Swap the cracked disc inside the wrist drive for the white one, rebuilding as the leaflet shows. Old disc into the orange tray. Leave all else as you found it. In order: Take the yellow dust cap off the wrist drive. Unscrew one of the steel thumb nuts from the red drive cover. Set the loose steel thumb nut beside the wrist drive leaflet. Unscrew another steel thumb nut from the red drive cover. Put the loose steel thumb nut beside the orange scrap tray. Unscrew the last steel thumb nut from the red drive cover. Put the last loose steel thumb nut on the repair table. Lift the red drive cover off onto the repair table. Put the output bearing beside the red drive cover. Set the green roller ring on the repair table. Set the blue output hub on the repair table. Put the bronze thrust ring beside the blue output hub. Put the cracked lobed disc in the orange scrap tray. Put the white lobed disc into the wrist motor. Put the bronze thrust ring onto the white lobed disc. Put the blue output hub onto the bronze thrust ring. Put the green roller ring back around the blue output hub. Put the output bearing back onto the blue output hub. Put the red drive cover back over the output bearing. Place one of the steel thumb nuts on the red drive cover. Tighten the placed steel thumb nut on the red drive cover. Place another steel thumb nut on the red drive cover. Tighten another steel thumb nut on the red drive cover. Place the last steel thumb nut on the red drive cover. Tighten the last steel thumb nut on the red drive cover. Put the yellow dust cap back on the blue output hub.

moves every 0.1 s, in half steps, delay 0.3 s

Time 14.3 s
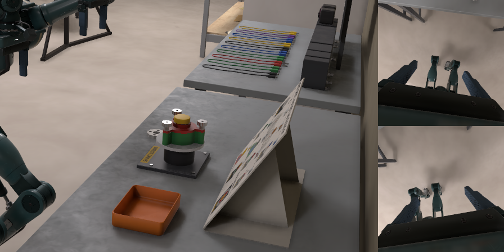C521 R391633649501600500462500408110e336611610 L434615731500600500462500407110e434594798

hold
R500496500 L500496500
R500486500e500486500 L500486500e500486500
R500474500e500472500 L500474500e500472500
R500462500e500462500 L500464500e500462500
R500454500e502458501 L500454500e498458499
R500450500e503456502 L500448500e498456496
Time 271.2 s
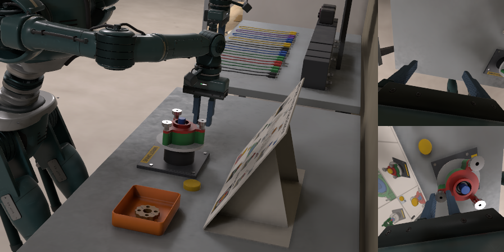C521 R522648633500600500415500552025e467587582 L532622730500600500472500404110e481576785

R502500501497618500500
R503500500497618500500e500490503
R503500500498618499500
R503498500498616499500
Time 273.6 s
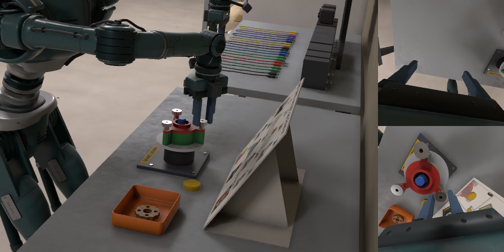C521 R522648634500600500564500577033e467585582 L532622730500600500472500404110e481576785

R500500500502384501500
R500500500500384500500
R500500500501384498500
R500500500503384500500
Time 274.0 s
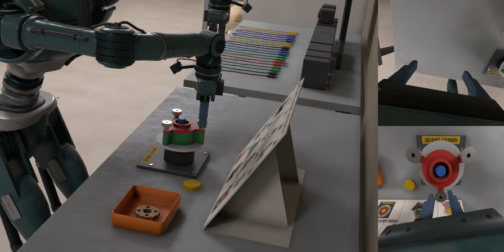C521 R522648633500600500481500598033e467586582 L532622730500600500472500404110e481576785

R500500500502382501500
R500500500500382500500
R500500500501382498500
R500500500501384498500
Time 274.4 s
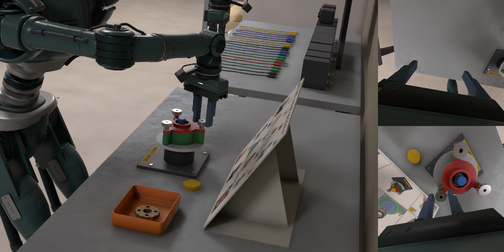C521 R522648633500600500412500548033e467587582 L532622730500600500472500404110e481576785

R500500500500384500500e498498499
R500500500502384501500
R500500500502382501500
R500500500500382500500
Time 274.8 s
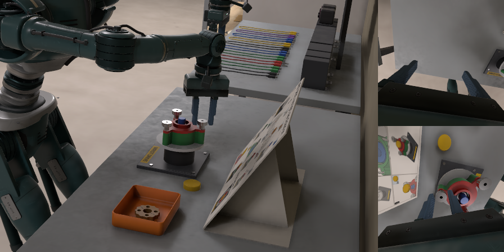C521 R522648633500600500407500462033e467587581 L532622730500600500472500404110e481576785

R500500500501382498500
R500500500502384501500
R500500500502384501500
R500500500501392498481
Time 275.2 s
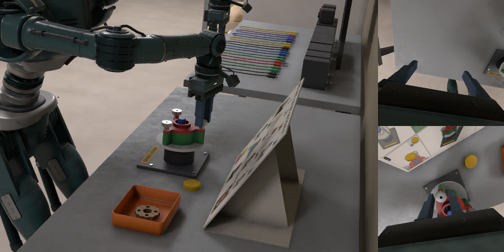C521 R522648633500600500472500404033e467588581 L532622730500600500472500404110e481576785

R500500500501434498500
R500500500500476500500
hold
hold
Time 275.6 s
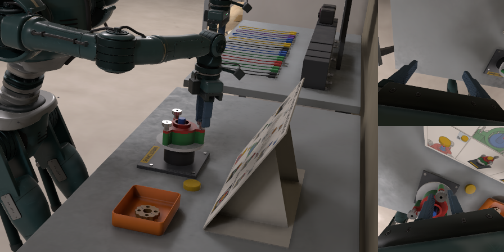C521 R522648633500600500550500413027e467588581 L532622730500600500472500404110e481576785

hold
R500500500500550500500
R500500500499598502500e500492503 Le500502500
R500500500497614500500
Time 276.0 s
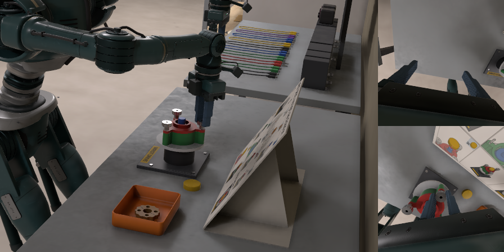C521 R522648633500600500554500416025e467588581 L532622730500600500472500404110e481576785

R500500500497616500500
R500500500497616500500
R500500500497618500500
R500500500497618500500
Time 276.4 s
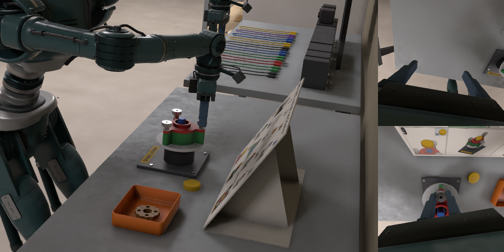C521 R522648633500600500476500403025e467587581 L532622730500600500472500404110e481576785

R500500500499618502500
R500500500499618502500
R502500501499616502500
R502500501499616502500
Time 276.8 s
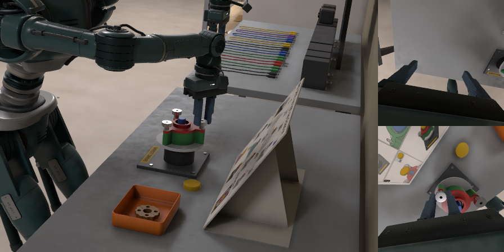C521 R522648633500600500410500457025e467587581 L532622730500600500472500404110e481576785

R502500501499616502500
R502500501499616502500
R502500501499616502500
R502500501500616500500e500492500
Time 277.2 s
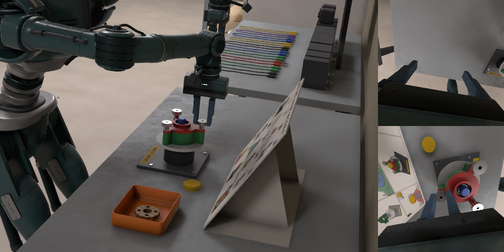C521 R522648633500600500410500543025e467587581 L532622730500600500472500404110e481576785

R502500501498618499500
R502500501498618499500
R502500501497616500500
R502500501497616500500
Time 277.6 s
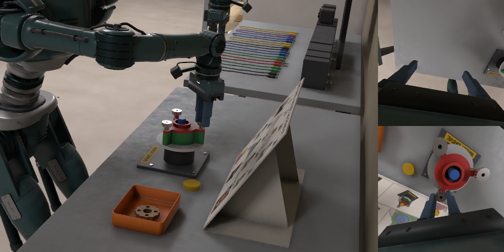C521 R522648633500600500476500597025e467586582 L532622730500600500472500404110e481575785

R502500501497616500500
R502500501497616500500
R502500501499618502500
R502500501499618502500e499488502
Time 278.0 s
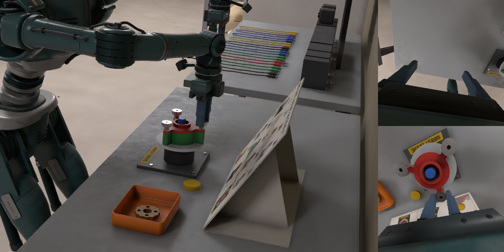C521 R522648633500600500560500580025e467586582 L532622730500600500472500404110e481575785

R500500500499616502500
R500500500497616500500
R500498500499608502515
R502498501499568502508
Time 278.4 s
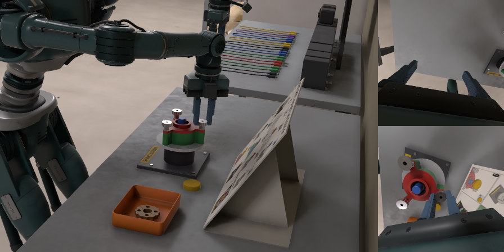C521 R522648633500600500600500504025e467584582 L532622730500600500472500404110e481576785

hold
R500502500500504500500
R498502499500492500500
R498500499500450500500
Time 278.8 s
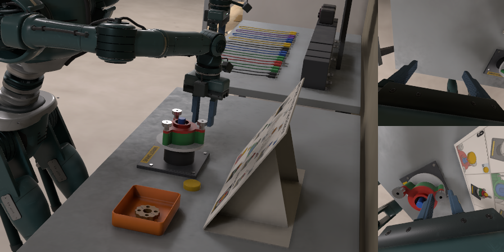C521 R522648634500600500589500454033e468583582 L532622730500600500472500404110e481576785

R500500500500408500500
R500500500503390500500
R500500500503384500500
R500500500501384498500
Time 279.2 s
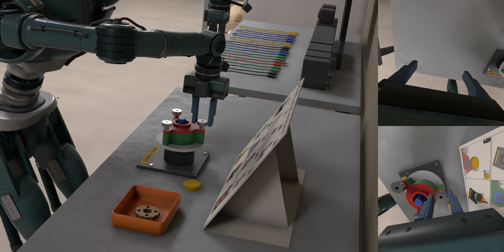C521 R522648633500600500599500487033e468584582 L532622730500600500472500404110e481576785

R500500500500386500500
R500500500500386500500
R500500500501384498500
R500500500501386498500
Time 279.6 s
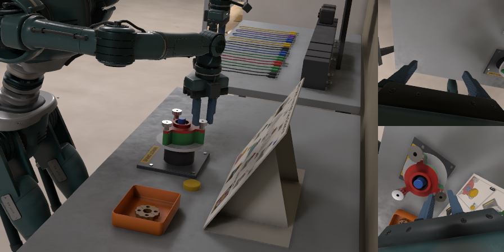C521 R522648633500600500573500568033e467585582 L532622730500600500472500404110e481576785

R500500500502386501500
R500500500502386501500
R500500500501386498500
R500500500501384498500e500494500
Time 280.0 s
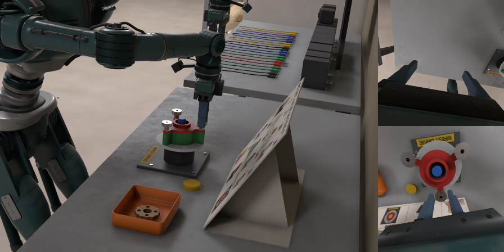C521 R522648633500600500495500600033e467586582 L532622730500600500472500404110e481576785

R500500500500384500500
R500500500500386500500
R500500500502392501481
R501500498502432501500
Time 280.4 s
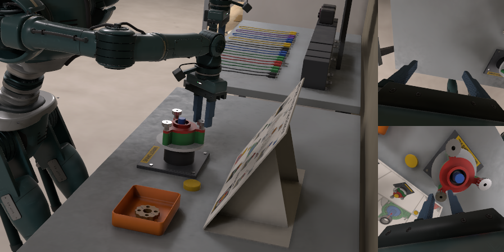C521 R522648633500600500414500551033e467586582 L532622730500600500472500404110e481576785

hold
hold
hold
hold
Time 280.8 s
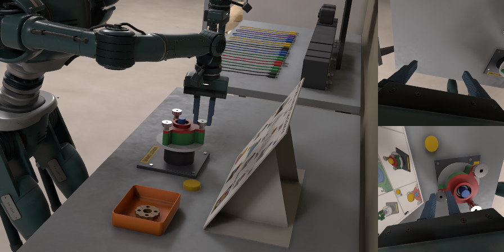C521 R522648633499600500401499513025e467587582 L532622730500600500472500404110e481576785

R500500500500540500500
R500500500498578499500
R500500500498590499500
R501500498498592499500
R501500498498592499500
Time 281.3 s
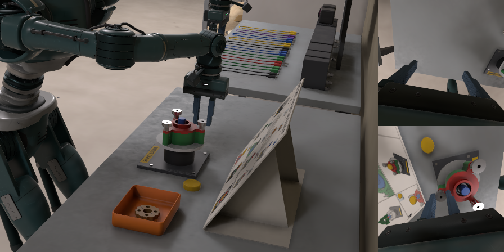C521 R522648633500600500412500548025e467587582 L532622730500600500472500404110e481576785

R500500500497592500500
R500500500497592500500
R500500500497592500500
R500500500497592500500
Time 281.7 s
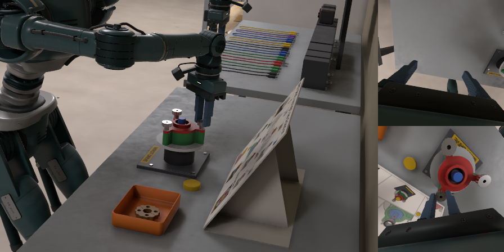C521 R522648633500600500456500590025e467586581 L532622730500600500472500404110e481576785

R500500500497592500500
R500500500497592500500
R500500500497592500500
R500500500497590500500
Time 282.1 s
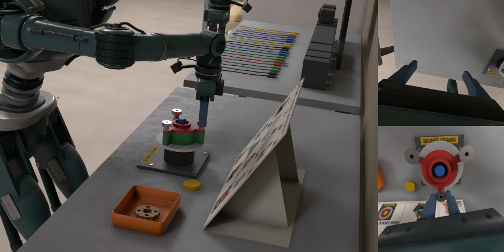C521 R522648633500600500524500597025e467586582 L532622730500600500472500404110e481576785

R500500500499592502500e502490504
R500500500499592502500
R502500501499594502500
R502500501499594502500
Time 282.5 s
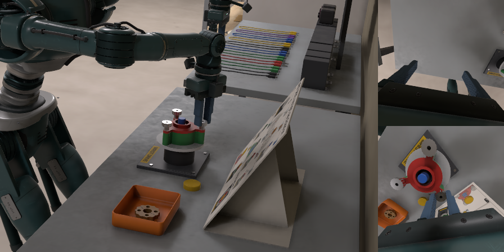C521 R522648633500600500581500559025e467585582 L532622730500600500472500404110e481576785

R502500501499588502500
R500500500500496500500
hold
hold
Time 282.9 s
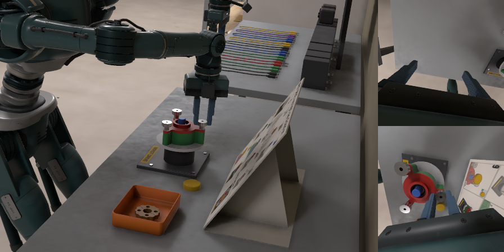C521 R522648633500600500600500496025e467584582 L532622730500600500472500404110e481576785

hold
hold
R500500500500498500514
R500500500500498500510
hold
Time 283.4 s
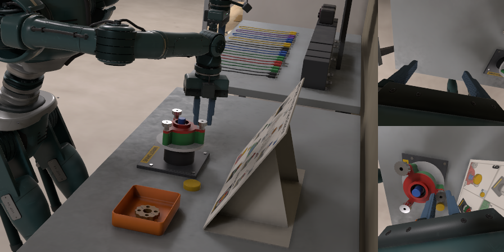C521 R522648633500600500599500512025e467584582 L532622730500600500472500404110e481576785

hold
hold
R500490500500488500500
R500474500500470500521
R499464492500452500500
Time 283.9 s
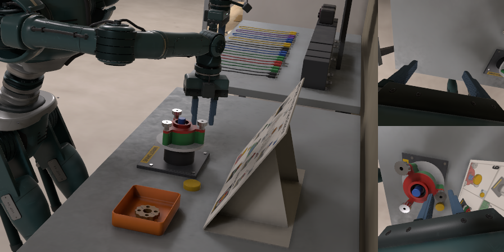C521 R522648633500600500599500513035e467584582 L532622730500600500472500404110e481576785

R496462478500438500500
R496472458500426500500
R491488440500412500500
R489498426500406500500
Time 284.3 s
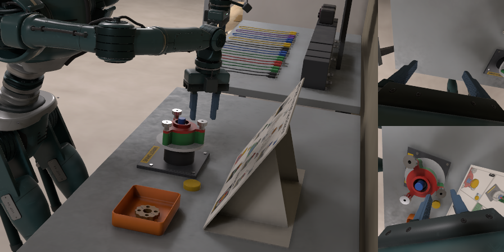C521 R522642632500600500592500539054e466582580 L532622730500600500472500404110e481576785

R488500420502404501500
R490506424502402501500
R490516434501402498500
R492530445501404498500
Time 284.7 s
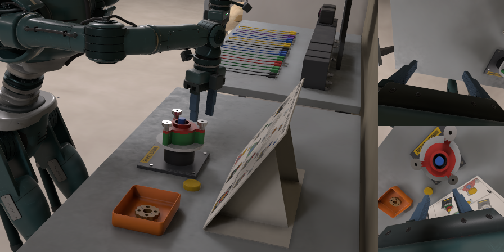C521 R520640618500600500548500588056e460582570 L532622730500600500472500404110e481576785

R496542458500404500500e482518480
R498558472500402500500e491522489
R499570484500402500500e496526495
R499578494500406500500
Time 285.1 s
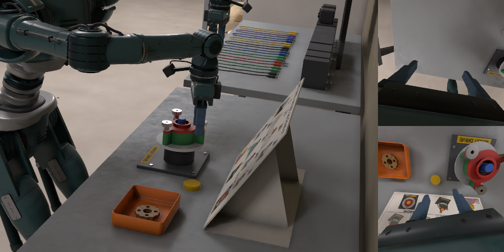C521 R518644604500600500477500597056e454586563 L532622730500600500472500404110e481576785

R500576500501410498500
R500564500501426498500
R500550500500444500500
R500528500500468500500
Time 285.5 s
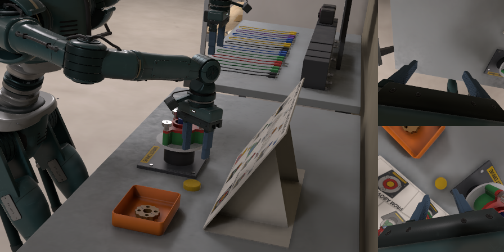C521 R518660601500600500418500558056e454593563 L532622730500600500472500404110e481576785

R500510500500488500500
hold
hold
R500514500
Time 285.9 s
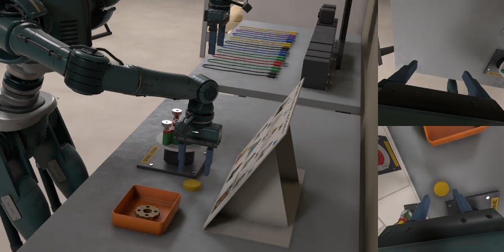C521 R518669601500600500403500525056e454596564 L532622730500600500472500404110e481576785

R498528499
R498534499500502500500
R500532500
R499528502
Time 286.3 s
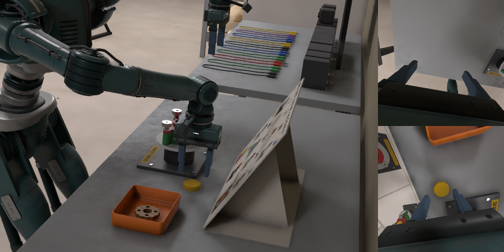C521 R517671601500600500403500525056e455598564 L532622730500600500472500404110e481576785

R500522500
R500512500
hold
hold
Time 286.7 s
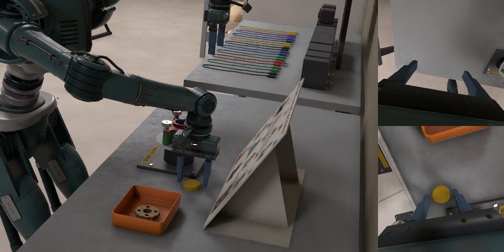C521 R517678601500600500403500526056e455601565 L532622730500600500472500404110e481576785

R500500500500500500479
hold
hold
hold
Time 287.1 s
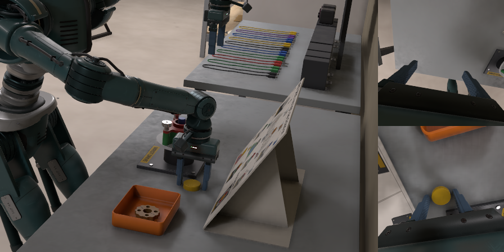C521 R517679601500600500403500526051e455601565 L532622730500600500472500404110e481576785

hold
hold
R500482500
R500460500
R500436500
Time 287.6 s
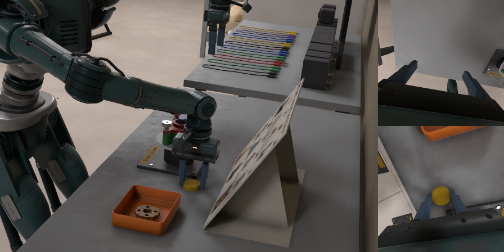C521 R517679601500600500403500526043e455601565 L532622730500600500472500404110e481576785

R500418500
R500408500
R499402502
R496404512e497448498
